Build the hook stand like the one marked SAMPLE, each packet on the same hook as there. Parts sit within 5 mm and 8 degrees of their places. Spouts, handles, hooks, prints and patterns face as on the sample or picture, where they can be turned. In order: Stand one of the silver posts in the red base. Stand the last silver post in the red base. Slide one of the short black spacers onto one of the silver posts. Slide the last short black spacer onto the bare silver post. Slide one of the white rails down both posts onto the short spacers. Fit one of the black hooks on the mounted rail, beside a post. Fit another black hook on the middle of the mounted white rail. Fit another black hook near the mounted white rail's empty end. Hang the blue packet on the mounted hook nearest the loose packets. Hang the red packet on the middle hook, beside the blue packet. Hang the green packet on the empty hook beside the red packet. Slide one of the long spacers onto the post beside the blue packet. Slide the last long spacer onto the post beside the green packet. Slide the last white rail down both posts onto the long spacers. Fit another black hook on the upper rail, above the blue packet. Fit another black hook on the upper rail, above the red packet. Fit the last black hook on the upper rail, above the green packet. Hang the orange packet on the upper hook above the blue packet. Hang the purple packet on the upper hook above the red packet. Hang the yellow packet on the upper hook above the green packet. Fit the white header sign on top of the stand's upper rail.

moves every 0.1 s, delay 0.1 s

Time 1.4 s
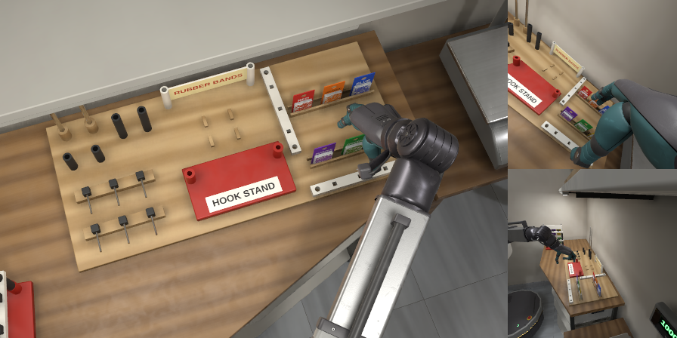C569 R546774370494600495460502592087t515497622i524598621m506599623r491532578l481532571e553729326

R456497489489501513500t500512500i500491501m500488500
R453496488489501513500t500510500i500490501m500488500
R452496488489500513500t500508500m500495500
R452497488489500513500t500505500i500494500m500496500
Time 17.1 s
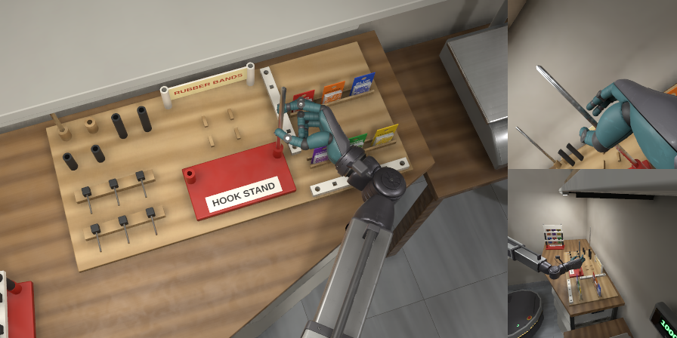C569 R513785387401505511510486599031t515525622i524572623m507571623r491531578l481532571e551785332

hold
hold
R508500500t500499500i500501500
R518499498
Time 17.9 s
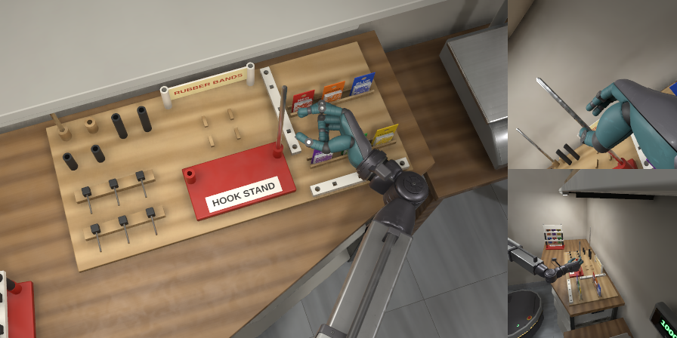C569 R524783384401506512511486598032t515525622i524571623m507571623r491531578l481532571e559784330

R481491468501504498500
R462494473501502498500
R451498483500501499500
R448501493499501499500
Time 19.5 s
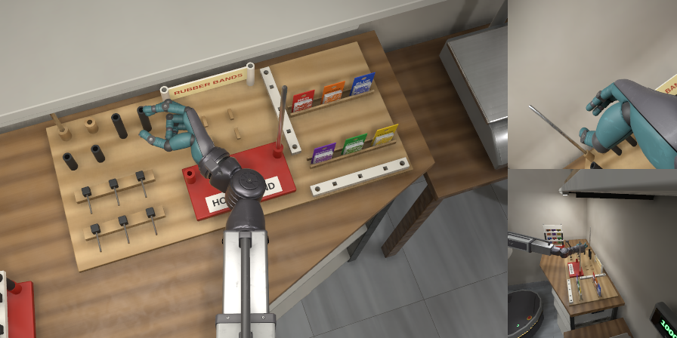C569 R446786387401506512511493599032t515525622i524571623m507572623r491531578l481532571e496783328

R450504519498499501500
R450504517
R450503515499500500500
R451503513499500500500
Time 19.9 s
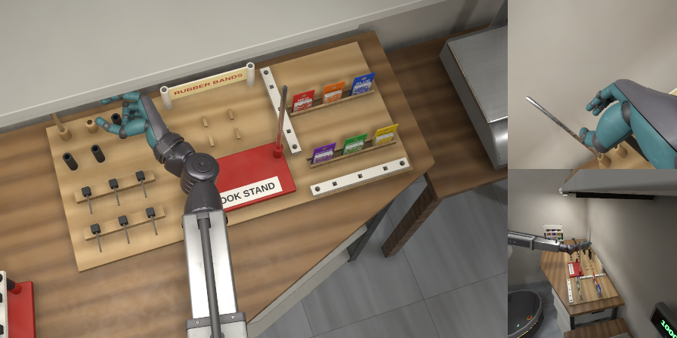C569 R424787394401506510510495599032t515525622i524571623m507572623r491531578l481532571e478784337

R457503510499500501500
R463502507
R470501505
R475501504
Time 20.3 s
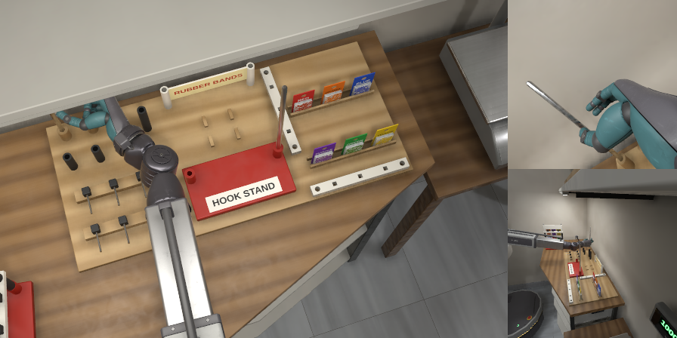C569 R405789398401505510509496599032t515525622i524571623m507572623r491531578l481532571e461786341

R480501503
R484501502
R491500501
hold
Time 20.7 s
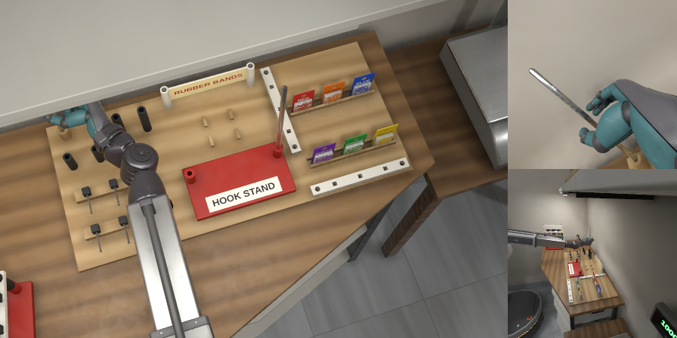C569 R397789399401505510510496599032t515525622i524571623m507572623r491531578l481532571e453786343

R501500501
hold
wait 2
R501500500
R502500500
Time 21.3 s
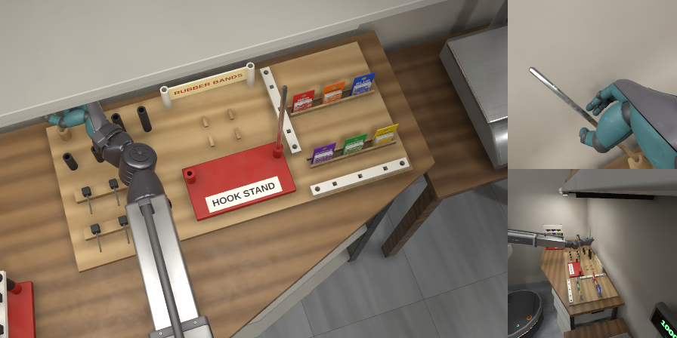C569 R397789399401505510510496599032t515525622i524571623m507572623r491531578l481532571e452786343

hold
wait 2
Rt500509501i498497500m498496501
Rt501510500i498492499m498494499
Rt501511500i499492499m498493499
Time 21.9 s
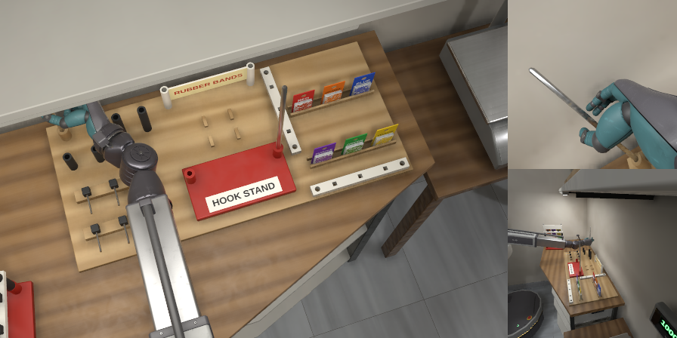C569 R397789399401505510510496599030t515526622i523571623m506571623r491531578l481532571e453786343

Rt502512498i500492498m499492497
Rt501510498i500492498m499493498
Ri499493498m500494498
Rt501508499m500495499
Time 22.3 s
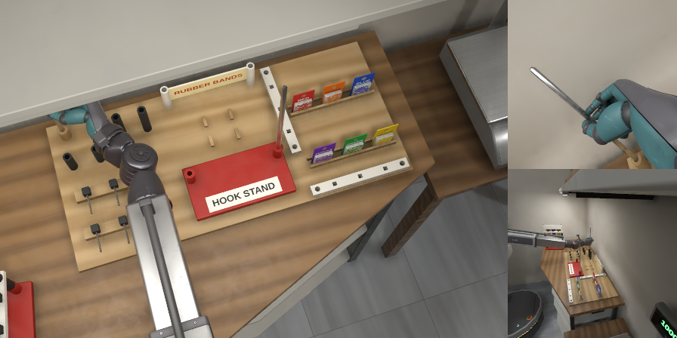C569 R397789399401505510510496599008t517539621i522561621m504562621r491531578l481532571e453786343

Rt501513497i499494499m500495499
Rt501516495m500495499
Rt501516494i499494498m500494498
Rt500515494
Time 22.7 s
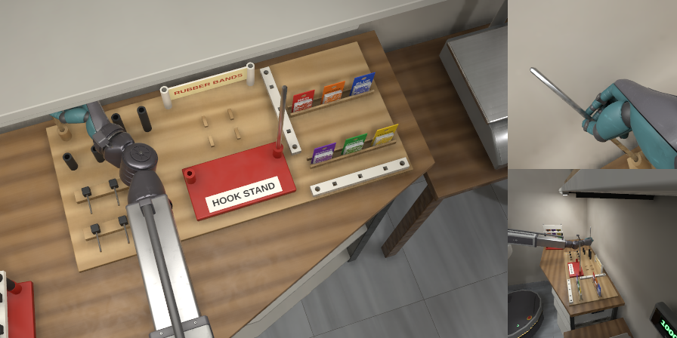C569 R397789399401505510510496599005t517540623i522561622m504560621r491531578l481532571e453786343

Rt499514494
R500499501
R500492500
R501484500
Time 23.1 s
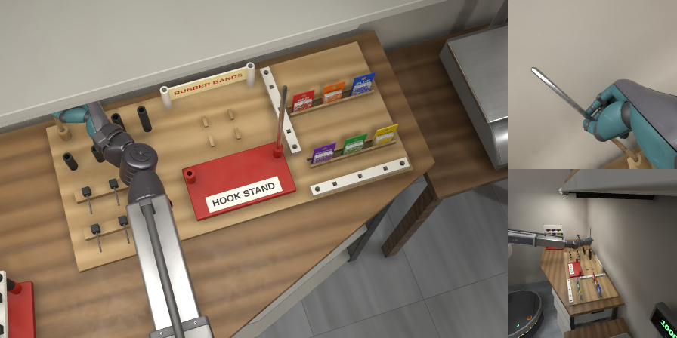C569 R397789399401505510510496599005t516541623i521561621m503560622r491531578l481532571e453786343

R501479500
R501478500
R503474499
R507472498
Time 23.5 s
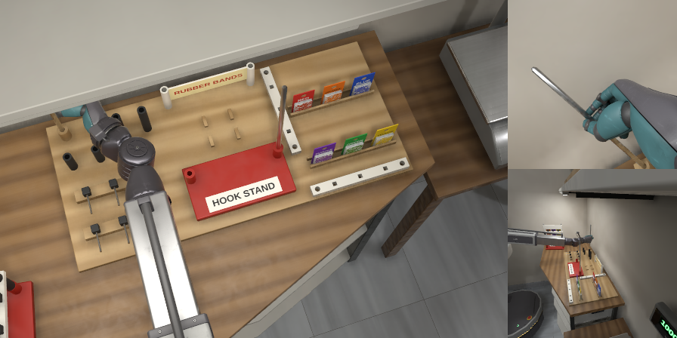C569 R397781398401506510510496599005t516541622i521561621m503560622r491531578l481532571e453779342

R518469494
R529469490
R537470487
R540475485
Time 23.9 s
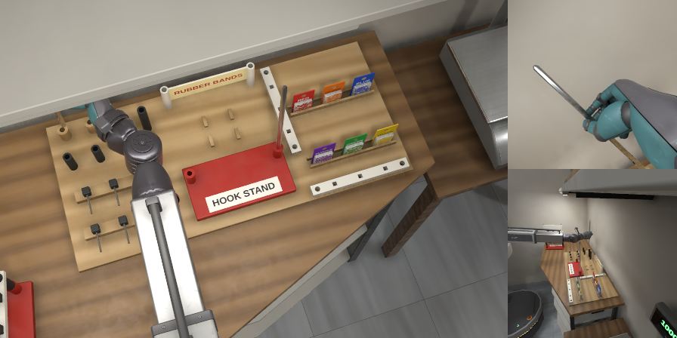C569 R405767396401506510510496599005t516541622i521561621m503560622r491531578l481532571e459767339

R543479485
R544482484
R546486483
R546490483
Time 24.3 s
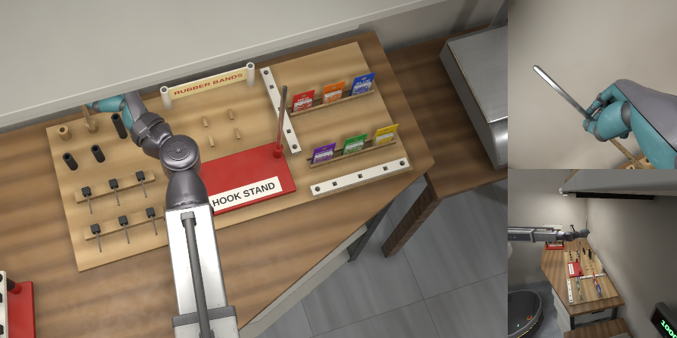C569 R423758389401506510510496599005t516541622i521561621m503560622r491531578l481532571e475759331

R546493483
R546496483
R547501483501499500500
R546506483
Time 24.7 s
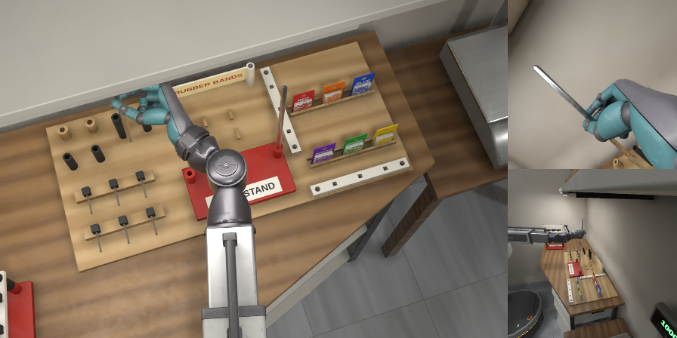C569 R444754381401505510510496599005t516541622i521561621m503560622r491531578l481532571e492756323

R543514484
R539520487
R528524491
R517525495
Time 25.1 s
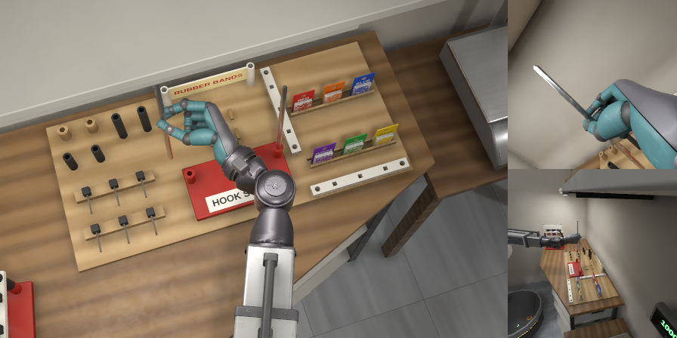C569 R463760374401505510510495599005t516541622i521561621m503560622r491531578l481532571e508761316

R507522499
R502517501
R500510501
hold
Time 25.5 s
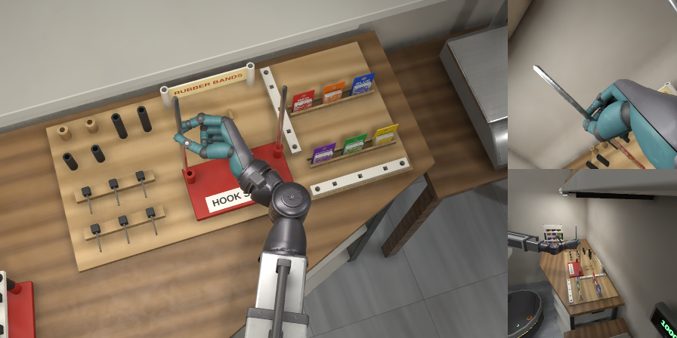C569 R467769372401505510509495599005t516541622i521561621m503560622r491531578l481532571e512769315

hold
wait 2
R499500501
R498500501
hold
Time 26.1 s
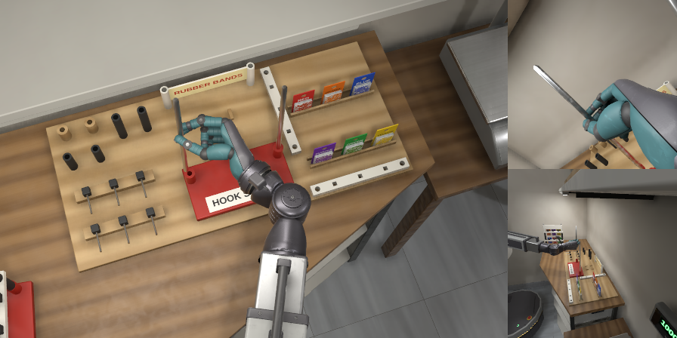C569 R467770372401505509509495599005t516541622i521561621m503560622r491531578l481532571e512769315

hold
hold
R500501501
R500504500501501499500
R500505500
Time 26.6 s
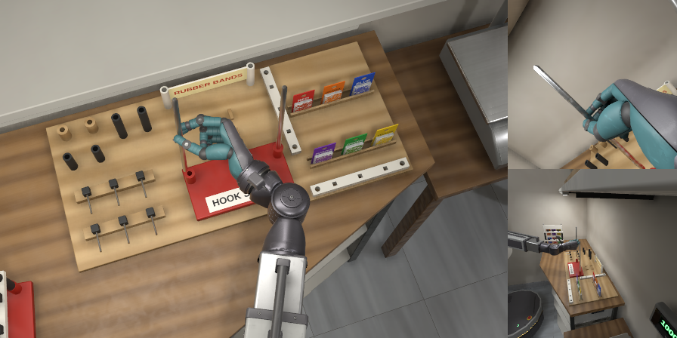C569 R467770372401506510509495599005t516541622i521561621m503560622r491531578l481532571e512769315

R500506500501500499500
R501506501501500499500
R501506501501500499500
R500505501501500499500
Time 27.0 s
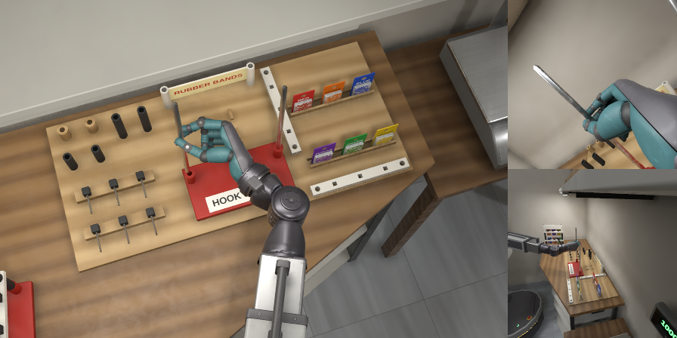C569 R467773372401507510510493599005t516541622i521561621m503560622r491531578l481532571e512771315

R500505500
R500505500500500499500
R500506501
R500506501
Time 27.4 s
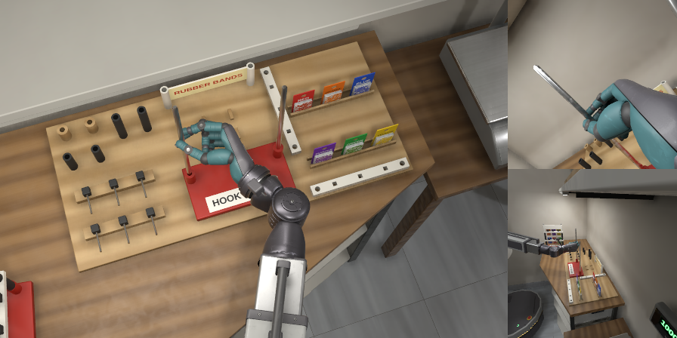C569 R468775372401508510510492599005t516541622i521561621m503560622r491531578l481532571e512773315

R500506501
R500506501
R499506501
R499504500
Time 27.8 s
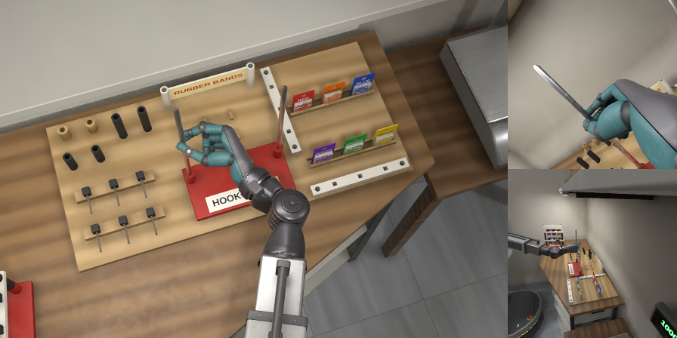C569 R468778372401508510510492599005t516541622i521561621m503560622r491531578l481532571e512775315

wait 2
R500500501
hold
R500504501
R500510501
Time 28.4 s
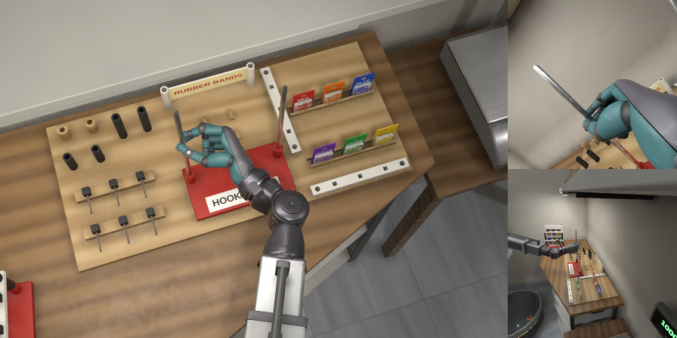C569 R467778372401508510510492599005t516541622i521561621m503560622r491531578l481532571e512776315

R500514501
R500515501
R500511501
hold
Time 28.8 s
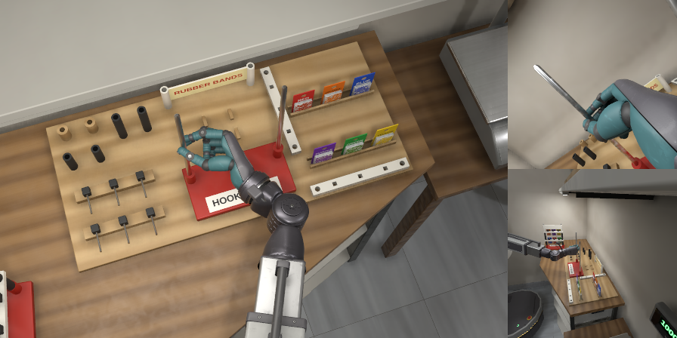C569 R468784372401508510510492599005t516541622i521561621m503560622r491531578l481532571e512780315

hold
R499500500
hold
Rt499502499i500496499m500497499
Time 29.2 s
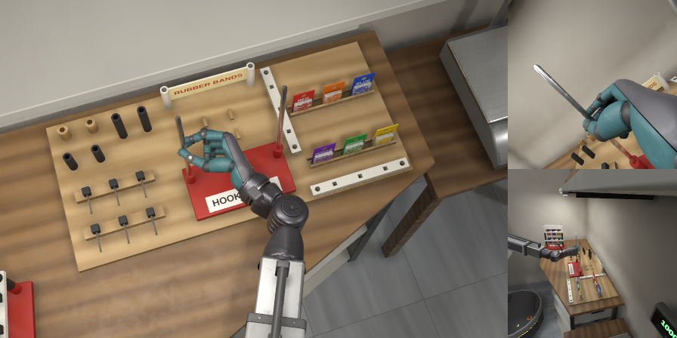C569 R467785372401508510510492599005t516541622i521561621m503560622r491531578l481532571e512781315

Rt501500500i500501500m500499500
Rt500499500m500501500
hold
Ri500501500m500502500
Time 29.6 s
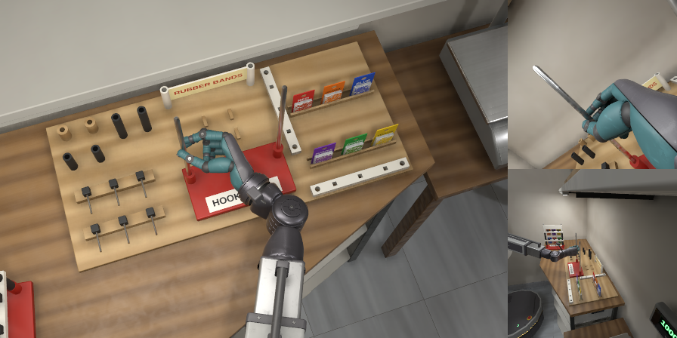C569 R467785372401508510510492599008t516539623i521562622m503561622r491531578l481532571e512781315

Rt500499500i500501500
Rt500495499i500505500m500505500
Rt500488499i501512501m501510500
Rt499487499i502512501m502509501
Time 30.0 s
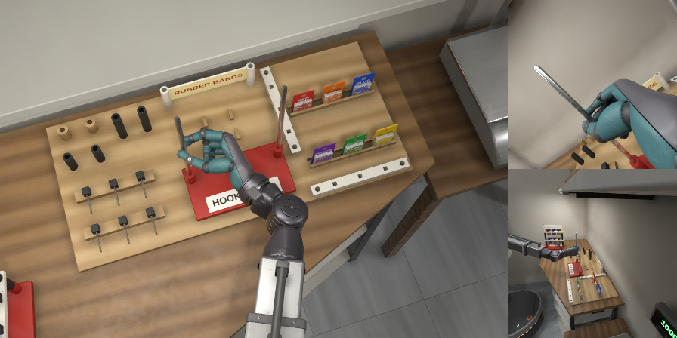C569 R467785372401508510510492599011t516538623i521564622m503563622r491531578l481532571e512781315

R500501501m502505501
Rm502501501
Ri501500500m501499500
Ri501499500
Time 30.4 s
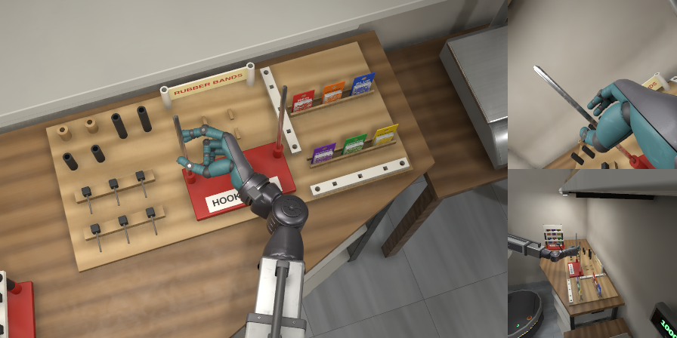C569 R467785372401508510510492599033t515526622i523576623m505572623r491531578l481532571e512781315

Ri501498500m501499500
Ri500497500
hold
Ri500497500
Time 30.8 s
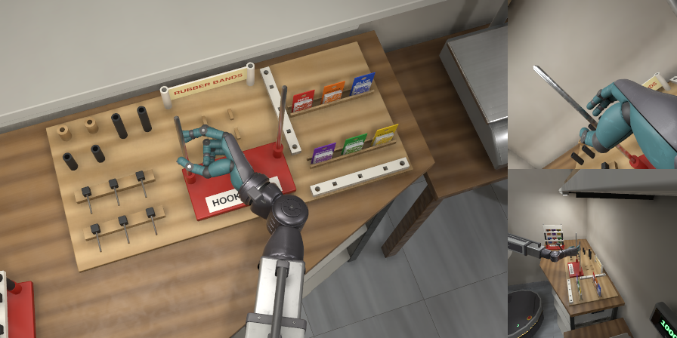C569 R467785372401508510510492599032t515525622i524574623m506570623r491531578l481532571e512781315

Ri500497500
hold
hold
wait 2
R509499499
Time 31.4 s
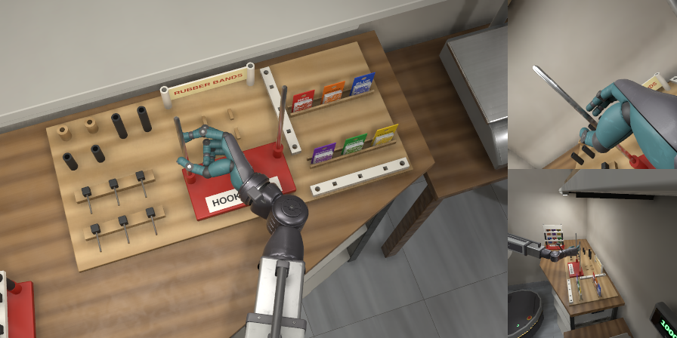C569 R467785372401508510510492599030t515525622i524570623m507570623r491531578l481532571e512781315

R518499498
R521498498500500499500
R521498498499500497500
R516499493498501492500
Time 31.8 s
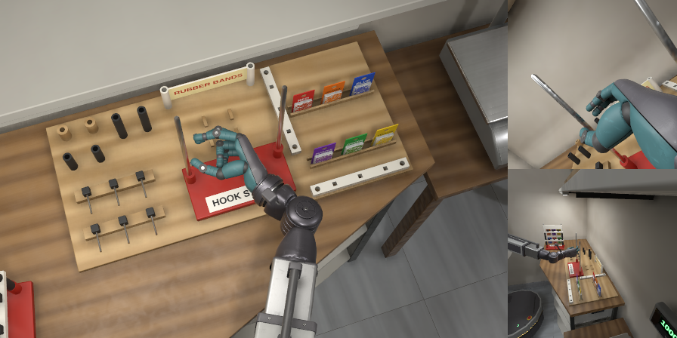C569 R475784371401510511510492599030t515525622i524570623m507570623r491531578l481532571e517780314

R508500487498501487500
R493503479498501484500
R479507475497502483500
R466511477498502484500
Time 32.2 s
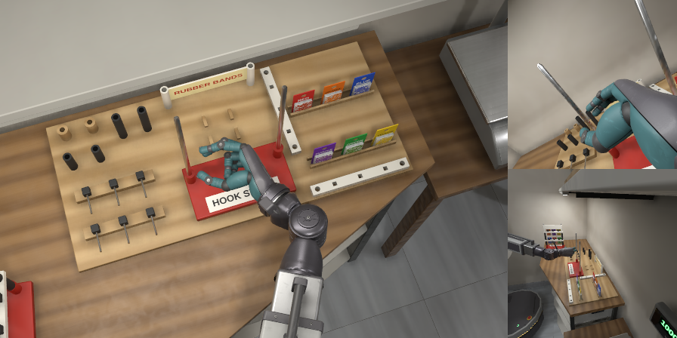C569 R476786364405529512510493599030t515525622i524570623m507570623r491531578l481532571e519774308

R460514482498501486500
R461513489498501488500
R466511495498500491500
R475509500499500494500
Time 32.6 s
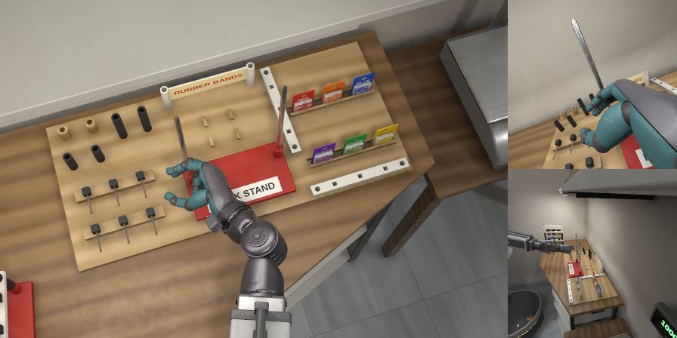C569 R460792357413548513511494599030t515525622i524570623m507570623r491531578l481532571e503770298

R483506502499500496500
R491503502
R498501501500500499500
hold
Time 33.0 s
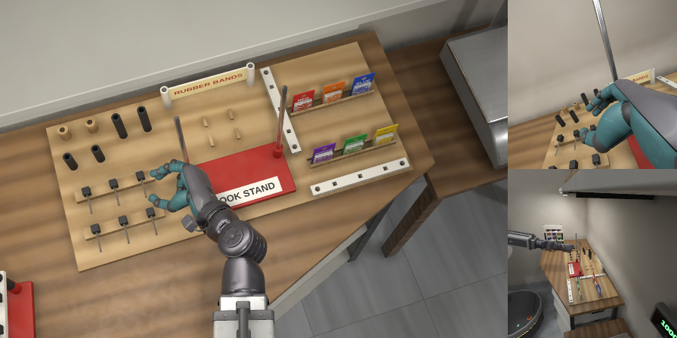C569 R454794357416552512511495599030t515525622i524570623m507570623r491531578l481532571e496769298

R500500501
hold
Rt500496501i500505501m499497499
Rt500486502i498516500m499488495
Rt500477502i495526498m499475481
Rt500470500i495527496m500474474
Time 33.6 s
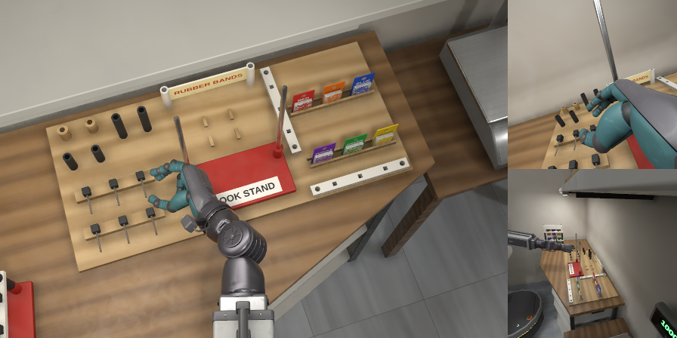C569 R454794357416552512511494599035t515521623i523576623m506567622r491531578l481532571e496769298

Ri494519496m501479472
Rt500486498m501489481
hold
Rm500498495
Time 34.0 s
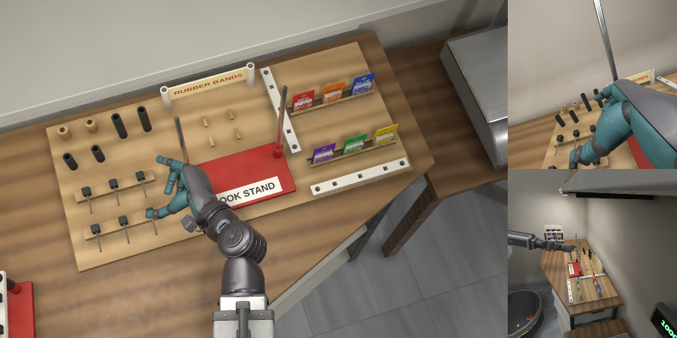C569 R454794357416552512511494599063t515492623i517602619m506539592r491531578l481532571e496769298

R499501501t500501499i499499500
R492503502499500498500t500505500i499495502
R485505504499501496500t500508500i499492502
R482507507499501496500t500510500i500491502
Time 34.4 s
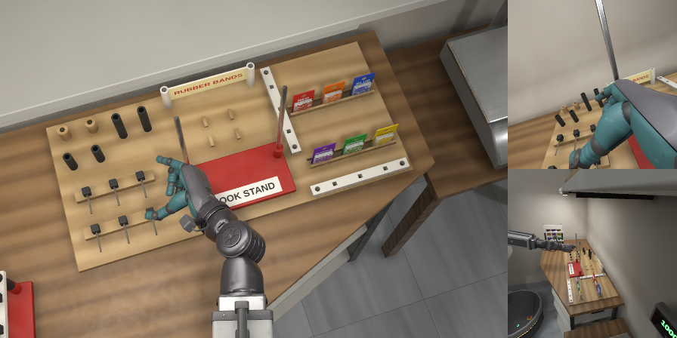C569 R452795357416553512511495599062t515492622i515602619m506537587r491531578l481532571e494769299

R481508508499500495500t500511500i500492502
R481508510499500495500t500511500i500494502
R481508511499501495500t500511500i500495501
R483508513499501495500t500510500i500493501
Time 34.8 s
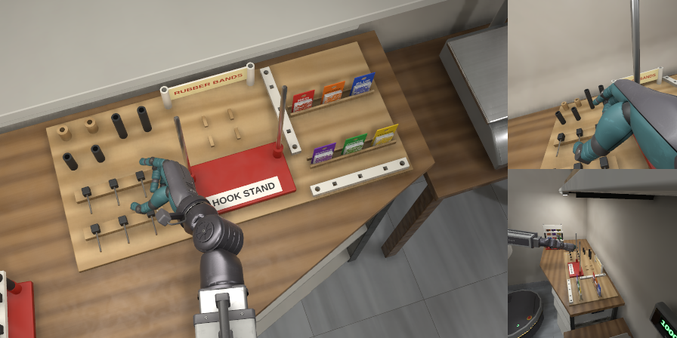C569 R444798360420559512511495599045t515504622i515592622m506537587r491531578l481532571e486769302

R484508513498500495500t500507500i500491501
R484508514498500496500t500505500i500490501
R485509516499500496500t500504500i500490500
R486509517499501495500t500504500i499489500
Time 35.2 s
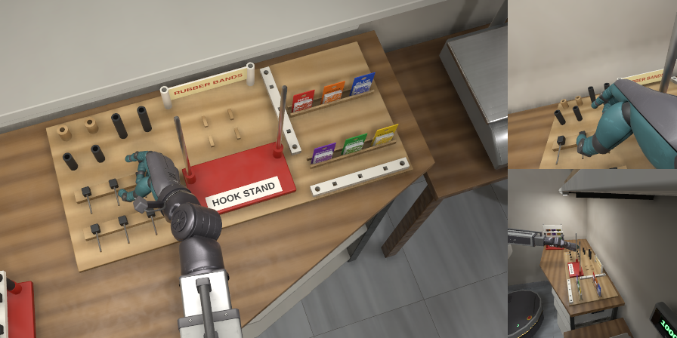C569 R437802366425565511511497599030t515514622i515582623m506536587r491531578l481532571e479770308

R487508517499501495500t500505500i499491500
R488508517499500496500t500506500i500497500
R489509518498500496500t500507500i500497500
R490510518498500496500t501498499i501495499l501500500
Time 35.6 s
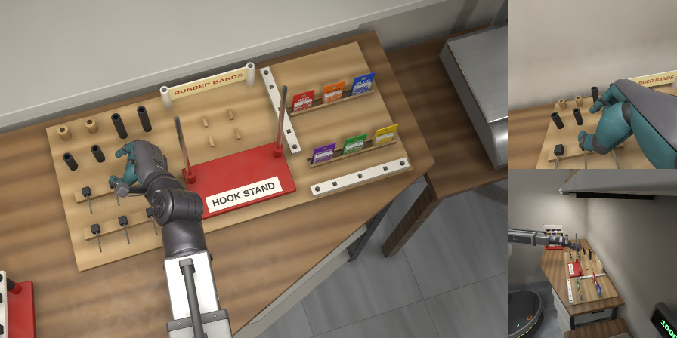C569 R431806373429570510511497599020t515520622i515572623m506536587r491531578l481532571e472771316

R491510518499500496500t501504499i501490499m501499497r500499497l501500498
R491510518499500496500t500501500i500499500m501500500r500500499l501501500
R490511517499501496500t500502500i500501500
R489513514t500506499i500497499m500499499r500500498l501500499
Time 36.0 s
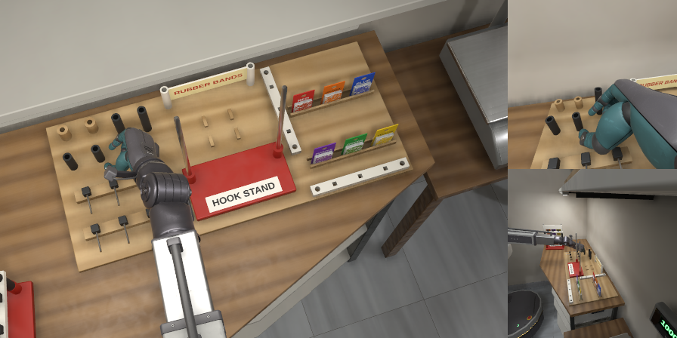C569 R427810381434574508511499599012t516523622i516565623m507536585r491531577l482532569e466773325

R489514511500500498500t500502500i500503500m499500501r500500501l500500501
R488516507
R487517504r500500501
R488515502
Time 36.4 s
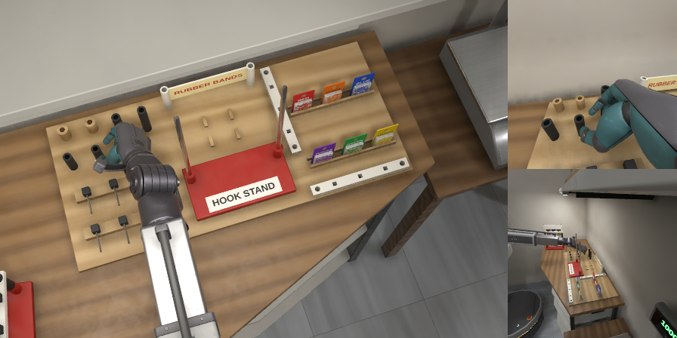C569 R421817385436577508511499599011t515526622i516568623m506536587r491531578l482532570e461777330

R490511502
R495506501
hold
R500501500
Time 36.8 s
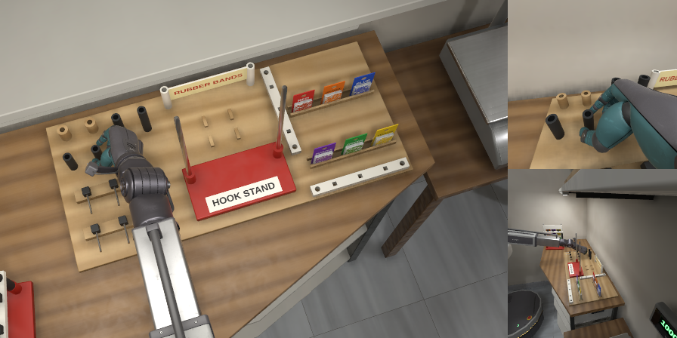C569 R417822386436577508512499599013t515525622i516570623m506536587r491531578l482532571e457781331

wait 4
R501500500
hold
hold
hold
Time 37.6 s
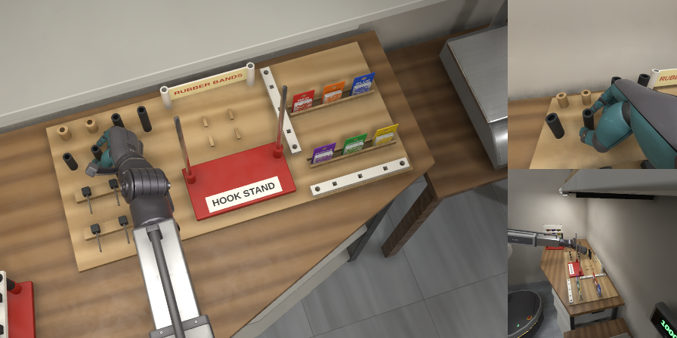C569 R417822386436577508512499599013t515525622i516570623m506536587r491531578l482532571e457781330

R500500501499500500500t500504500i500499500
Rt500505500i500495500
R500500501499500500500i500492499
Rt500504500i500497500
Rt499504500i500498500
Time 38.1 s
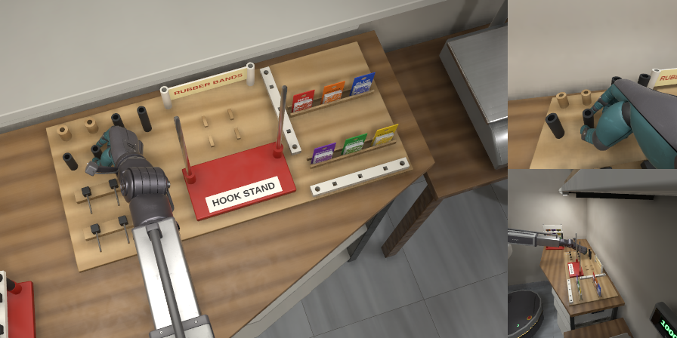C569 R417822386436577507512500599006t516529622i516566623m506536587r491531578l482532571e457781331

hold
Ri500497500
Rt500504499i500496499m500500499r500500499l501500500
Rt501509497i501491498m501499496r500499496l501500497
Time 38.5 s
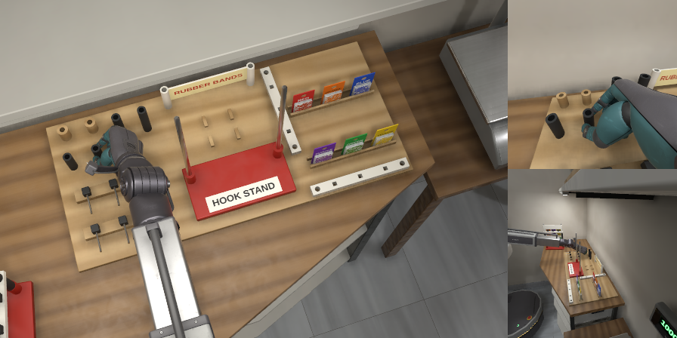C569 R417822386436577507512500599002t515533622i516564622m506536587r491531578l482532571e457781331

Rt502515495i502486497m501498496l502499496
Rm501498496r500499496
Rm500498496r500499496l502500496
Ri502487496m500498496r500499496l502499496
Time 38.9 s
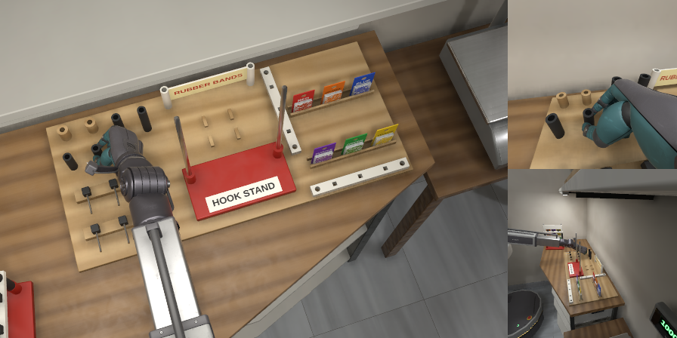C569 R417822386436577507512500599000t515534622i516562622m507535583r492530575l483531567e457781331

Rt501511497i501491498m500499496r500499496
Rt501508498i501494499m500499496r500499496l501499496
Rt501509497i501492498m500499496r500499496
R501499501t501510497i501491498m500499496r500499496
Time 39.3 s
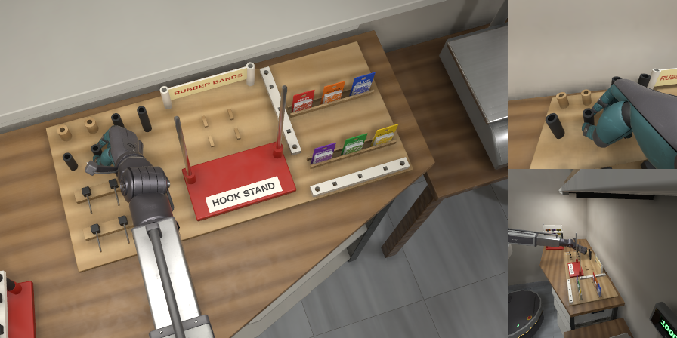C569 R417822386436577507512500599000t515534622i516562622m507533578r492529571l484530562e457781331

R501491501t501507497i501493498m500499496r500499496l500500498
R500483500t501509497i501492498m500500497l500501499
R500477499t501510497i501491498m500500497r500500497l500501499
R502474497t501514495i502486497m500500497r500500497l500501499
